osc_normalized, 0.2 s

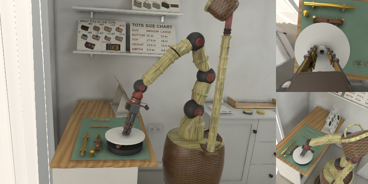R 463 74 123, 27 4 -96, 16 -99 0, 37. Camera 538 1411 714, -10 -96 -26, -99 9 5

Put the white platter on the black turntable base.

[0.000, 0.000, -0.028, 0.000, 0.000, 0.000, 0.59]
